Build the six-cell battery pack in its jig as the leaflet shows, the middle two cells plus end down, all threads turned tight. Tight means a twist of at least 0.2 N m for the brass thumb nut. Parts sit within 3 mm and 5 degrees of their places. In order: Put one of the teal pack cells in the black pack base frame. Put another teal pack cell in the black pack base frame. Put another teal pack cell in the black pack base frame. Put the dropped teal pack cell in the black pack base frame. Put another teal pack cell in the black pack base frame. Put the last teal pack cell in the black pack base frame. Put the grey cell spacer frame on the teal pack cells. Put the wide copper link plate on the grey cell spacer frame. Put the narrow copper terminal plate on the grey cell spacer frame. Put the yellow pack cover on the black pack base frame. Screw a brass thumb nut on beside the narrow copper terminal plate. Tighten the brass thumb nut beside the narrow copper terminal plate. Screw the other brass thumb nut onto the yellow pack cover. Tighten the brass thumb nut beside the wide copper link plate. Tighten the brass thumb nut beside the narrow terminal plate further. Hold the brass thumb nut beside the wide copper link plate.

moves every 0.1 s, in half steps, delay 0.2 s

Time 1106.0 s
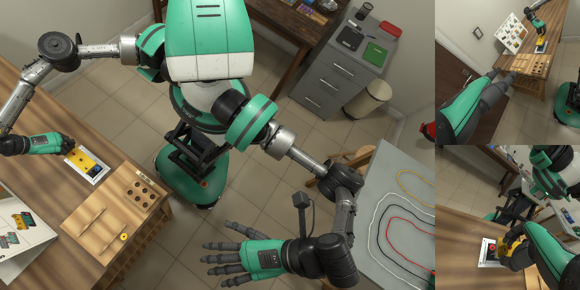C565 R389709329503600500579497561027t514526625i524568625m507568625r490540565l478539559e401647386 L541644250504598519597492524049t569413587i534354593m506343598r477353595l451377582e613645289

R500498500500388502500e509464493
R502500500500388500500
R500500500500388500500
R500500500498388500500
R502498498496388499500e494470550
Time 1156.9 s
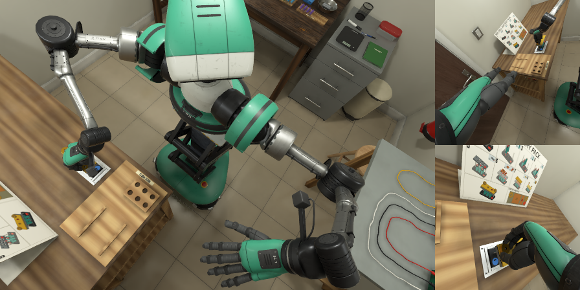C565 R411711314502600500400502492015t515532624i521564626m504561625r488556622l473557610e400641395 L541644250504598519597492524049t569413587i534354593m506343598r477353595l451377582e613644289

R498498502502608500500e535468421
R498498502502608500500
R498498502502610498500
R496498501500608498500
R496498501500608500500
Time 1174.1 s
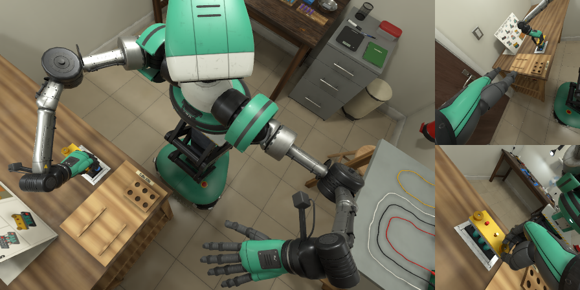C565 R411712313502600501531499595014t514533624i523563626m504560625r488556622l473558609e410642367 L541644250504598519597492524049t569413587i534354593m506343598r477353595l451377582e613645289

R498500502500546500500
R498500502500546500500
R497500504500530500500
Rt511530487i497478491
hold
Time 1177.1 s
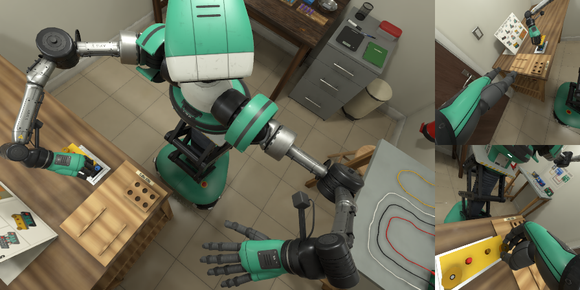C565 R410712313502600501600498500013t515533624i521565626m503559626r488556622l473558609e401644388 L541644250504598519597492524049t569413587i534354593m506343598r477353595l451377582e613645289

R500500502500504500500
hold
R500500502500504500500i498474489m501497498
R500500502500520500500e499488518
R500500502500538500500
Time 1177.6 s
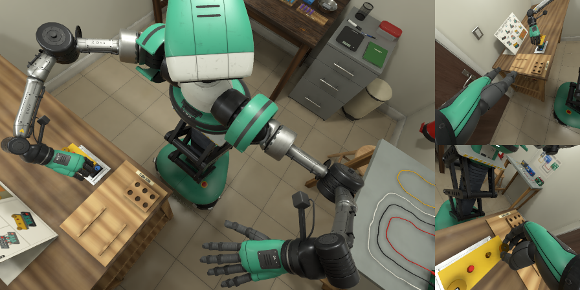C565 R410712314502600501599498486013t515533624i521565626m503559626r488556622l473558609e400644391 L541644250504598519597492524049t569413587i534354593m506343598r477353595l451377582e613645289

R501500504500548500500t505527488i505476491m501494496
R501502506500546500500t501524490
R501502504500530500500
Rt503524490i502475490m500499500
hold
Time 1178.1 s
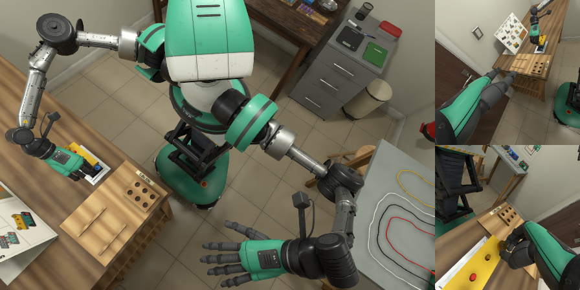C565 R410711314502600500589499455007t518537623i518565626m504552621r488556622l473558609e400641400 L541644251504598519597492524049t569413587i534354593m506343598r477353595l451377582e613645289

R502504502t504525489i501473489m500498500r500498500l500498500
Rt503519493i501479493m500499500
Rt501506498i501493498r500499500l500499500
Rt501499500i500501500m500502500r500502500l500502500
Rt501499500i499501500m500503500r500503500l500503500
Rt501498500i499502500m500504500r500504500l500504500
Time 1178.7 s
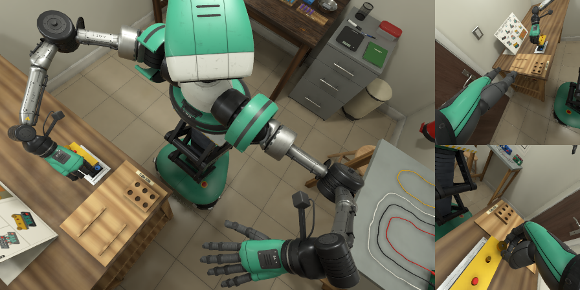C565 R410712314502600500588499453007t516536623i520565626m504551621r488555622l472557609e400641401 L541644251504598519597492524049t569413587i534354593m506343598r477353595l451377582e613645289

Rt501498500i499502500r500504500l500504500
Rt502493500i500505499m500508501r500508500l500508500
Rt501490501i501505500m500510503r500508499l500509500
Rt501489501i502503500m500513503r500509500l500509500
Rt499494501i502499500m500512503r500506500
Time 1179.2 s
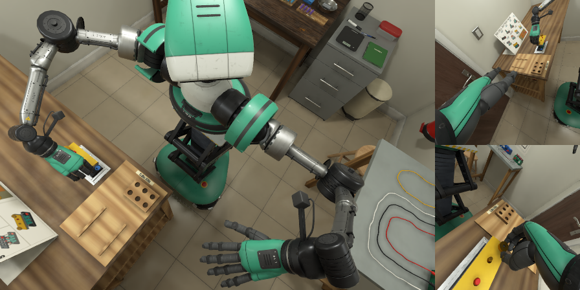C565 R410712314502600500588499453015t515532623i518569626m504556622r488560622l472563609e400642401 L541644251504598519597492524049t569413587i534354593m506343598r477353595l451377582e613645289

R500496500t499499501i501497500
R500482500i501497500m500502501
R498468500500494500500m500498500
R493472505500472500500
R488482510500450500500
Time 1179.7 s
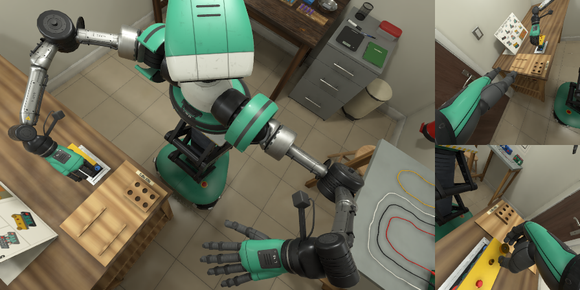C565 R410711314502600500588499453032t515523625i521570626m504572626r488570622l472571609e400641401 L541644251504598519597492524049t569413587i534354593m506343598r477353595l451377582e613645289

R486494512500436500500
R482498511500430500500
R482500513500428500500
R484500514502428500500
R484500514502428500500
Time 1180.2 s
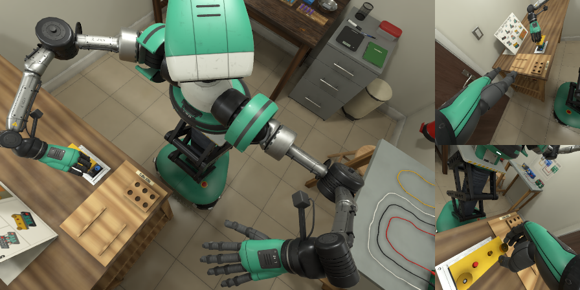C565 R407707316502600500600498495030t515524625i521569626m504569625r488570622l472571609e401642392 L541644251504598519597492524049t569413587i534354593m506343598r477353595l451377582e613645289

R484500514500428502500e514496450
R484502514500428502500e515494460
R484500514500428502500e513492468
R484500514502428500500
R482500513502428502500
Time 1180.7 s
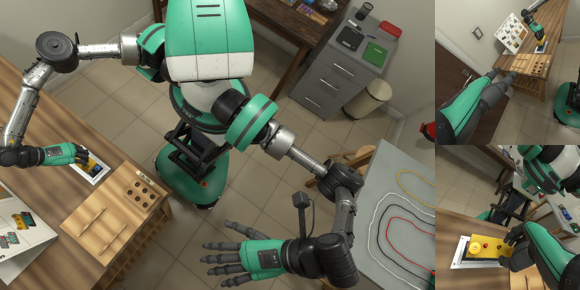C565 R402707320502600500579498561030t515524625i521569626m504569625r488570622l472571609e405642378 L541644251504598519597492524049t569413587i534354593m506343598r477353595l451377582e613645289

R482500513500428502500
R484500514500428502500
R483500516502430502500
R483500516500430500500
R482498513500428500500e499478518
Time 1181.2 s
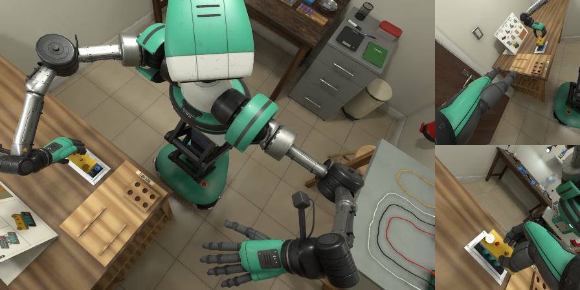C565 R398707323501600501532499595030t515524625i521569626m504569625r488570622l472571609e406640376 L541644251504598519597492524049t569413587i534354593m506343598r477353595l451377582e613645289

R482498513500428502500
R484498514500430502500
R484500514500430500500
R484500514500432500500
R484502514500438500500
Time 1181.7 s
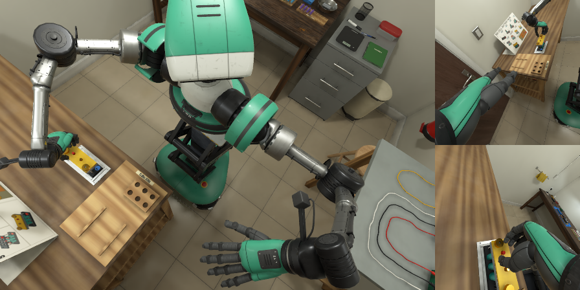C565 R393707327501600501462500593030t515524625i521569626m504569625r488570622l472571609e404635384 L541644251504598519597492524049t569413587i534354593m506343598r477353595l451377582e613645289

R488506510500452500500
R493508507500468502500
R500506502500484502500
R500502500
R500500500500500500500
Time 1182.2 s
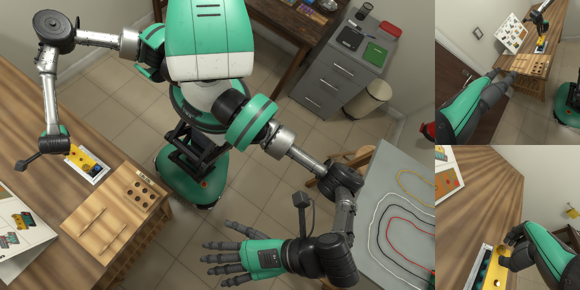C565 R390708330500600501427500569030t515524625i521569626m504569625r488570622l472571609e403634392 L541644251504598519597492524049t569413587i534354593m506343598r477353595l451377582e613645289

R500500500
hold
R500506498
R498512498500500498500
R498514498
R500514500e501500494
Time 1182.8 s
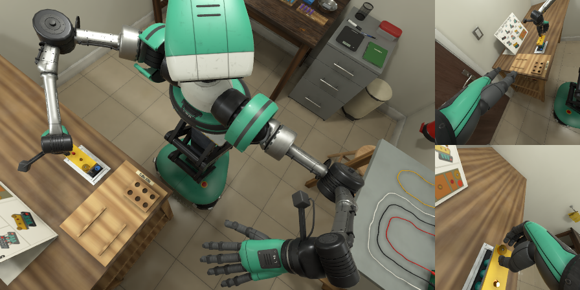C565 R390709329501600501426500567030t515524625i521569626m504569625r488570622l472571609e402634392 L541644251504598519597492524049t569413587i534354593m506343598r477353595l451377582e613645289

hold
hold
hold
hold
R498500500500498500500t500504500i500496500m500497500r500497500l500497500
R500500500500494500500t500507500i500494500m500495500r500495500l500495500
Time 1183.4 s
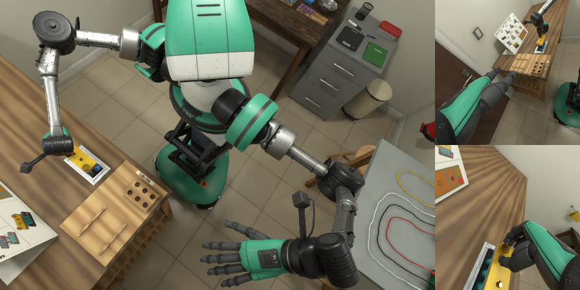C565 R390711329501600501426500567030t515524625i521569626m504569625r488570622l472571609e402634391 L541644251504598519597492524049t569413587i534354593m506343598r477353595l451377582e613644289

R500500502500492500500i500494500m500495500r500495500l500495500
R500498502500494500500t500506500i500494500m500495500r500495500l500495500
Rt500501500i500499500m500495500r500495500l500495500
R500500500500504500500i500500499m500495500r500495500l500495500
R500500500500512500500t500509497i500493498m500499499r500493500l500494500
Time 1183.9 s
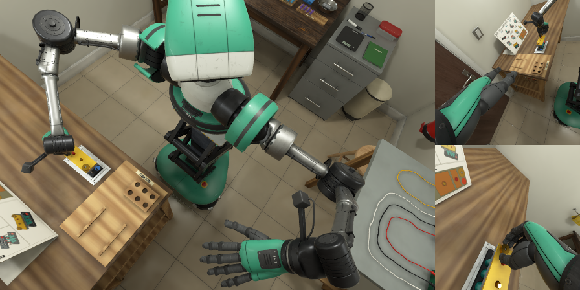C565 R389711329501600501423500564019t515529625i521564626m504563626r488563622l472565609e402634392 L541644251504598519597492524049t569413587i534354593m506343598r477353595l451377582e613644289

R502500500500518500500t501521493i499487496m500496498r500495500
R500500500500534500500t502528490i499484496m500494497
R500502500502546500500i499485495m500493497
R500502500502534500500t504525491i499485495
Rt505526490i499485494m500491496
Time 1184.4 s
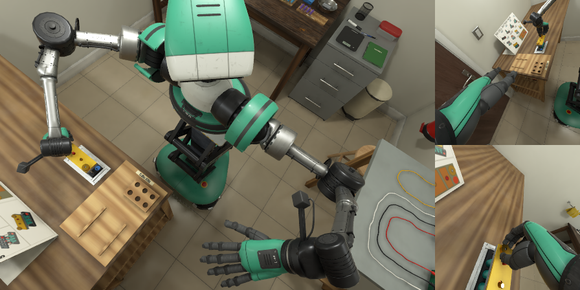C565 R389711329501600501436500577016t514532624i521562626m504563626r488556622l472558609e403636388 L541644251504598519597492524049t569413587i534354593m506343598r477353595l451377582e613644289

Rt507529488i498483494m501489496
Rt508532486i498482493m501489495
R502500502500502500500t508533485i498481493m501488495
R500502502500520500500
R500502500500538500500
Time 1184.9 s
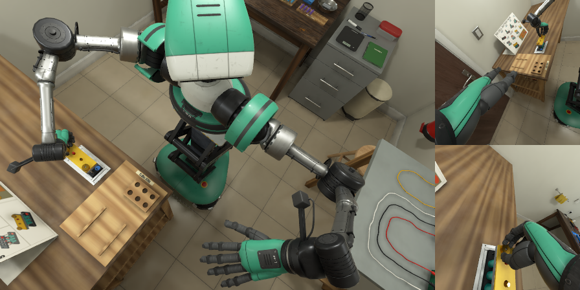C565 R389711329501600502445499583015t513532624i522562626m504564626r488556622l472558609e403636387 L541644251504598519597492524049t569413587i534354593m506343598r477353595l451377582e613644289

R500502502500546500500
R500500502500544500500
R500500502500530500500
hold
hold
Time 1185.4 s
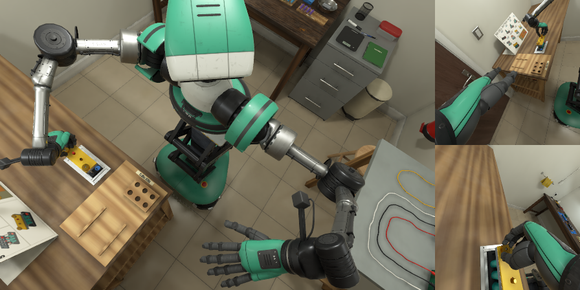C565 R389711329501600502474498596015t513533624i522562626m504564626r488556622l472558609e404639383 L541644250504598519597492524049t569413587i534354593m506343598r477353595l451377582e613644289

R502502502498516500500t509532485
R502502500498530500500
R500502500500536500500e504502490
R500500500500534500500
R502500500500522500500
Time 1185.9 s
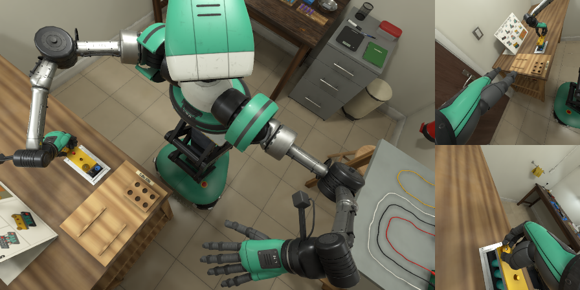C565 R389711329501600501489499599014t514533624i522562626m504564625r488556622l472558609e404640381 L541644251504598519597492524049t569413587i534354593m506343598r477353595l451377582e613644289

hold
hold
R502500500500498500500t506524491i498485495m500490496
R502498500500494500500t502509498i499495499m500497499
R504498501500490500500t500499500i500501500m500501500r500501500l500501500
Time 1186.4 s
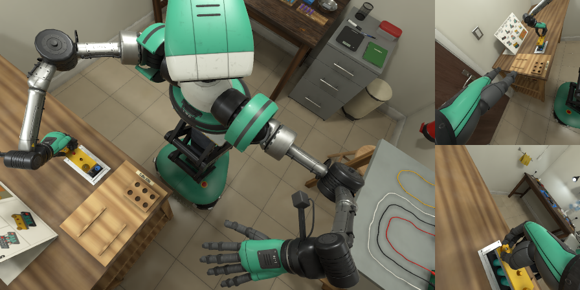C565 R389711329501600502502498600014t515533624i522562626m504564626r488556622l472558609e404640380 L541644251504598519597492524049t569413587i534354593m506343598r477353595l451377582e613644289

R502498500498486500500t500499500i500501500m501502500r500502500l500502500
R502498500498476500500t500499500i500502500m500502500r500503500l500503500
R502498500500462500500t500499500i500502500m500502500r500503500l500503500
R502500500500440500500t500494499i500505499m500505500r500507500l500507500
R502500500500424500500t499493499i499505499m500504500r500509500l500509500
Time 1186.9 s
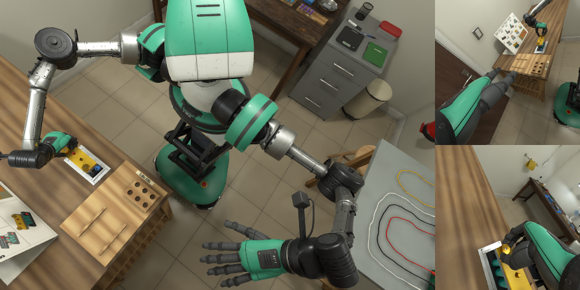C565 R389711329501600501491499600020t515531625i522564626m504566626r488558622l472560609e404639382 L541644251504598519597492524049t569413587i534354593m506343598r477353595l451377582e613645289

R502498500500416500500i499503500m500501500r500509500l500508500
R502498500500420500500t500498500i499501500
R502500500500448500500i499499500
R502500500500480500500
R500500500t500501501
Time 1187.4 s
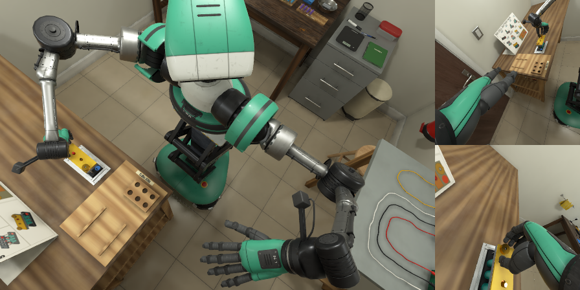C565 R390711329500600501428499570030t515524624i521569626m504569626r488569622l472570609e402635391 L541644251504598519597492524049t569413587i534354593m506343598r477353595l451377582e613644289

hold
Rt500502501i500497500m500496500r500497500l500497500
R500498502500496500500t500506500i500495500m500494500r500494500l500495500
R499498504500492500500t500507500i500495500m500494500
Rt500507500i500499500m500494500r500494500l501495500
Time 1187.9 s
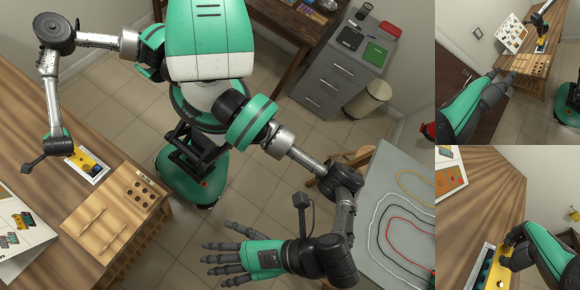C565 R390711329500600502426499567027t515525625i521567626m504567626r488568622l472569609e402635391 L541644251504598519597492524049t569413587i534354593m506343598r477353595l451377582e613644289

R500498500500496500500t500503500m500494500r500494500l501495500
R500498500500498500500t500503499i500497499m500498499r500494500l500494500
R500500500500502500500t501515495i500490497m501496497l500495500
R500500500500510500500t502525491i500485496m501493496e503494492
R500500500500520500500t502526490
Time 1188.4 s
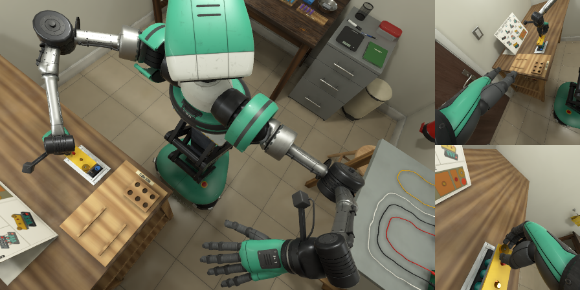C565 R389711330501600502423499564019t515530625i521566626m503562627r487559622l473562609e402635392 L541644251504598519597492524049t569413587i534354593m506343598r477353595l451377582e613644289

R500500500500536500500t502524491i499487496
R500502500500544500500t503525490i498486495m500492496
R500502500500532500500t504523492m500492497
Rt506522492i498487496
R502500502t508526490i499485495m501490496
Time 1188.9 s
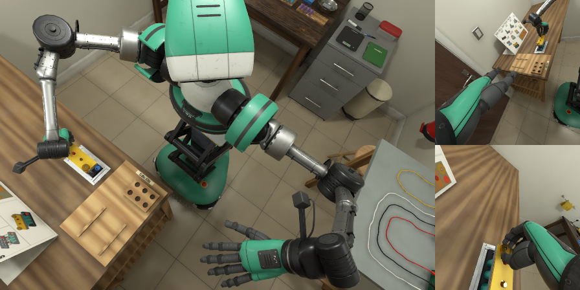C565 R389711329500600501440499580015t512533624i522563625m504562626r488557622l473559609e403635388 L541644250504598519597492524049t569413587i534354593m506343598r477353595l451377582e613645289

Rt509529488i499484494
R502500502500504500500t510532485i498482493m501489495
R500502502500520500500
R498502502500538500500
R498500502500546498500t510531486
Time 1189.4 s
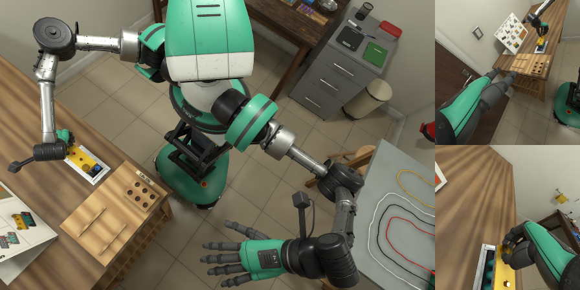C565 R389711329500600501446499584014t512533624i522563625m504562625r488557622l473559609e403636386 L541644251504598519597492524049t569413587i534354593m506343598r477353595l451377582e613645289

R500500502500546500500
R500500502500530500500
hold
hold
R500500502498520500500
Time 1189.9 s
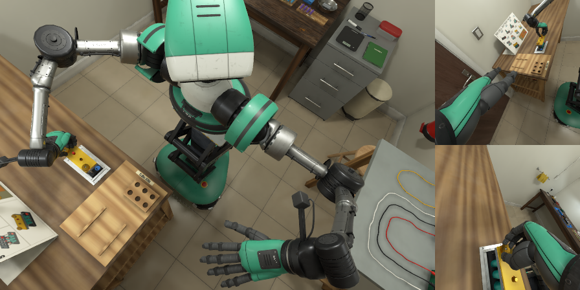C565 R389711329501600502476498597014t512533624i522563625m503562625r488557622l473559609e404639383 L541644250504598519597492524049t569413587i534354593m506343598r477353595l451377582e613645289

R500500502500538500500t511532486
R500500502500548500500
R500500502500546500500
R500500502500530500500
hold
